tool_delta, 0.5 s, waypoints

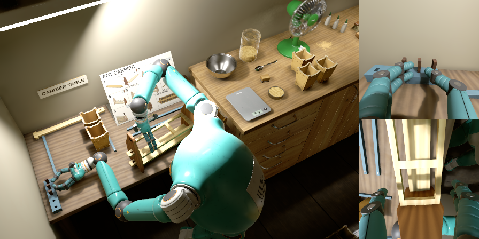R -196 1286 1003, 2 100 0, 62 -1 -78, 126, tips 0 -76 145, 12 74 147, -12 74 147. L -622 1395 830, -87 16 -47, -47 -1 88, 22, tips 0 20 145, 12 -19 146, -12 -19 146. Base. Camera 1443, -2 75 66, 100 2 0

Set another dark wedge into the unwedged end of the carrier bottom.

R500500500t500500500i500500500m500499500 L501500523499501500499t500500500i500500500m500500500
